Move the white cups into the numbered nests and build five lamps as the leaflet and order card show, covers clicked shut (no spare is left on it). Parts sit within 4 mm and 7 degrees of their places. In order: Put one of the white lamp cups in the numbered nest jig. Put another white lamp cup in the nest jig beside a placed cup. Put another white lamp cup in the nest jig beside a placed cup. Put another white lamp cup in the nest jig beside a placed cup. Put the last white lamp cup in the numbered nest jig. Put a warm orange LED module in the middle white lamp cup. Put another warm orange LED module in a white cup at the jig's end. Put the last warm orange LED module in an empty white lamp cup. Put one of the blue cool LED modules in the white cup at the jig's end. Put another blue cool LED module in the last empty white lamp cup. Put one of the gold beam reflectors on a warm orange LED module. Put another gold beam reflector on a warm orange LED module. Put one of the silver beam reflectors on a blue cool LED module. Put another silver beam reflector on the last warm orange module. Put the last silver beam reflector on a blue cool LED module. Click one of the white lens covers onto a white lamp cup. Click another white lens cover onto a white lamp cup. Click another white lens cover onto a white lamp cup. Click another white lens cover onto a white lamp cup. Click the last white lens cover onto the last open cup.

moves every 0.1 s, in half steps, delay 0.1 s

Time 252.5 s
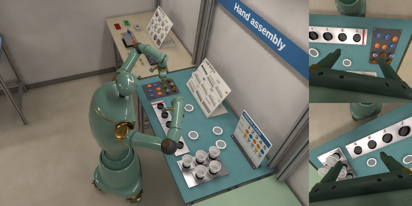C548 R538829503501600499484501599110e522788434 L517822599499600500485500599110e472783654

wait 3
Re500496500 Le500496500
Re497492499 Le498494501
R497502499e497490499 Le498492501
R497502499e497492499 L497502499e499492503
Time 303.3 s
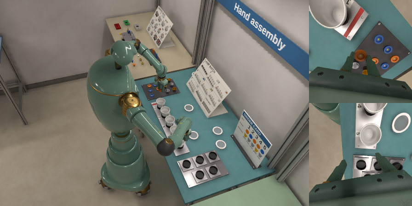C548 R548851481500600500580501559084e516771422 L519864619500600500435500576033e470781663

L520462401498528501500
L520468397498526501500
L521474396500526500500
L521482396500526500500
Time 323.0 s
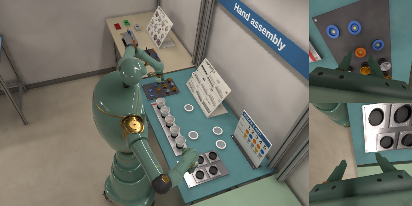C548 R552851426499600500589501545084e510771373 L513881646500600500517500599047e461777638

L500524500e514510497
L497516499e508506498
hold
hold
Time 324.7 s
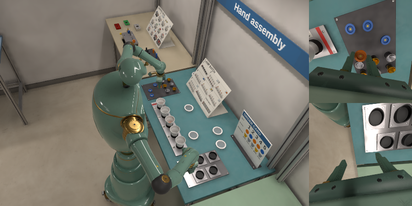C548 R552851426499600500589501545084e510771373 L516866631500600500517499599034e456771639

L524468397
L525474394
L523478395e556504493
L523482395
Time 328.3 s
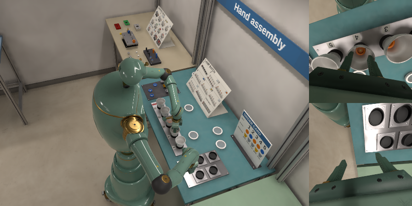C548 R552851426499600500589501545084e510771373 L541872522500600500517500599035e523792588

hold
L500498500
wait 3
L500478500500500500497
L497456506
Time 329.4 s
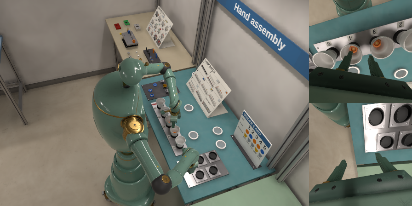C548 R552851426499600500589501545084e510771373 L536861534500600500513500599046e519784601

L459488602500490500500
L459492602501490502500
L457494603501490502500
L457496603501490502500
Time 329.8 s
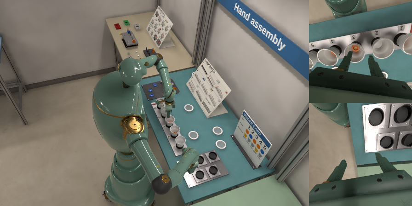C548 R552851426499600500589501545084e510771373 L527858556501600499506501600046e503780621

L457498603501492502500
L458498600501492502500
L459500602503490501500
L459504602502490499500
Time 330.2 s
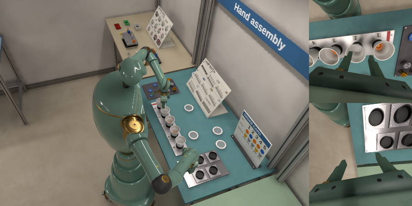C548 R552851426499600500589501545084e510771373 L518858578500600500499500600046e481776634

L457508603500492500500
L459510602501492502500
L459514599501490502500
L461518598500490500500
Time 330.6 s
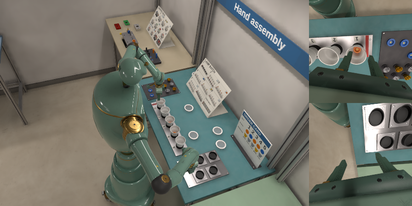C548 R552851426499600500589501545084e510771373 L509860600500600499493501600046e458772639

L462526595502492499500
L461536593503492501500
L467552583501490502500
L473566570500490500500
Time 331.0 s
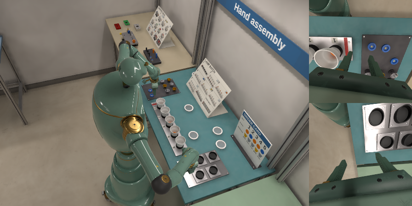C548 R551851426500600500589501545084e510771373 L501869620500600499486500599046e447770639

L482560545502494499500
L490544522502496499500
L498524508
L499508503
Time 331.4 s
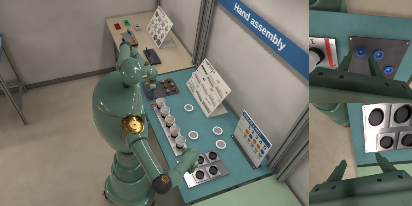C548 R552851426499600500589501545084e510771373 L499879626500600500483500598046e450772639

hold
hold
L499512498
L499524498
L500528500
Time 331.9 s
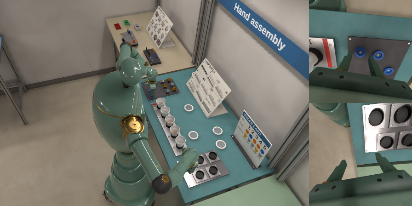C548 R552851426499600500589501545084e510771373 L498881626500600500483500598046e451773639

L500524500
L499516498
hold
hold
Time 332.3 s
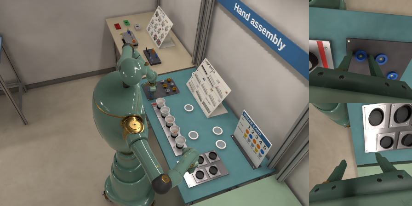C548 R552851426499600500589501545084e510771373 L499886626500600500483500598046e453775639

hold
L500498500500500500482
hold
hold
hold
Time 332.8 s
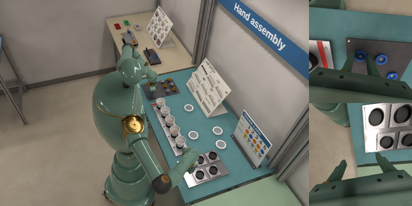C548 R552851426499600500589501545084e510771373 L499885626500600500483500598033e453775639

L500488500
L500466500500500500495
L503440489500502500500
L509418474500506500500
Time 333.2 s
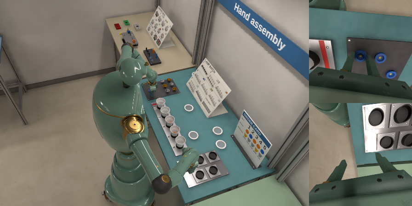C548 R552851426499600500589501545084e510771373 L499880626500600500483500598033e449772639

L516414454498506501500
L525424435498506501500
L533438419501508502500
L536450409501508502500
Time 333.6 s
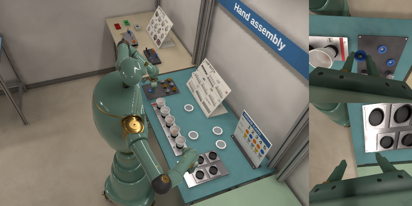C548 R552851426499600500589501545084e510771373 L503863615501600500487500599033e448769639

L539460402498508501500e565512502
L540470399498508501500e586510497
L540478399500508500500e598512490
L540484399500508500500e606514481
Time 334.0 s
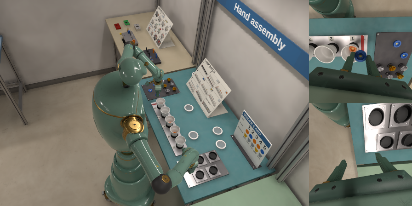C548 R552851426499600500589501545084e510771373 L512855594500600500493500600033e465772639

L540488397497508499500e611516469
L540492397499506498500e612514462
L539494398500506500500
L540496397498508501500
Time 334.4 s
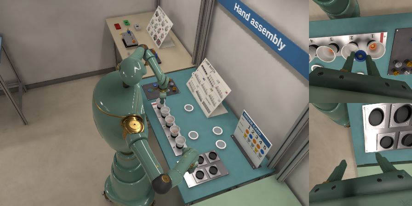C548 R552851426499600500589501545084e510771373 L520853571500600501498499600033e490775630

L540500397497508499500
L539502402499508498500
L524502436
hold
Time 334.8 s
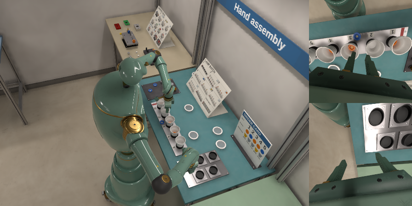C548 R552851426499600500589501545084e510771373 L529853550500600501504499600028e509777616

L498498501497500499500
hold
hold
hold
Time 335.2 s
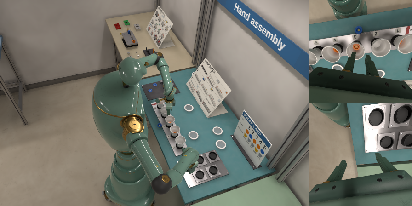C548 R552851426500600500589501545084e510771373 L529853549500600500504500600028e508777616

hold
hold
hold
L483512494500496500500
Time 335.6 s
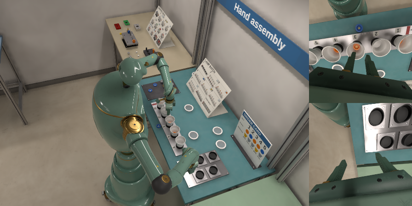C548 R552851426499600500589501545084e510771373 L529853549500600500504500600028e508777616

L464528488500492500519
L451552486500488500500
L445574485500484500500
L450584485500484500500
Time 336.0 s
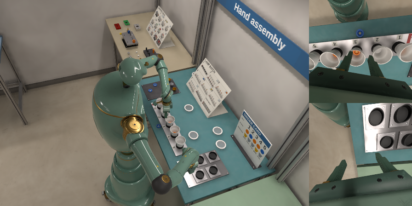C548 R552851426499600500589501545084e510771373 L521862547500600500497500600047e508786614

L455586486500486500500
L466568489500490500500
L476548495499494498500
L490524499499496498500
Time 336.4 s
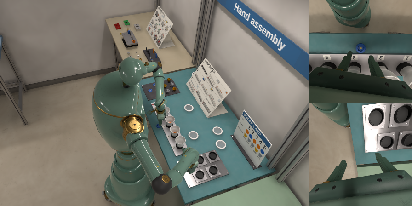C548 R552851426499600500589501545084e510771373 L512878544500600500488499599047e505797611

hold
hold
hold
L500502500500494500500
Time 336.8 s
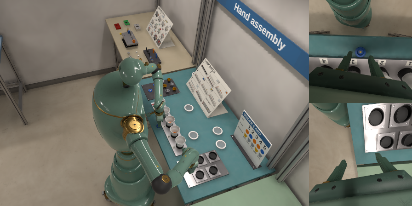C548 R552851426499600500589501545084e510771373 L512880544500600500487500599047e504798611

L498508501500486500500
L497512499500478500500
L500516500500476500500
L502524499500484500500
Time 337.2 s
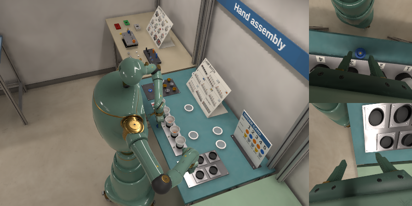C548 R552851426499600500589501545084e510771373 L511883544500600500472500596047e503800611

L500528500
L500518500
hold
hold
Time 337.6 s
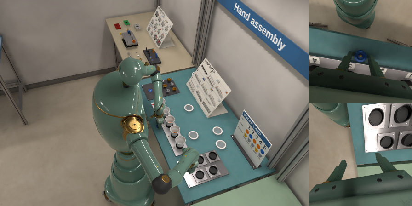C548 R552851426499600500589501545084e510771373 L511887544500600500470500595047e503802610

hold
L500500500500500500482
hold
hold
L498498501
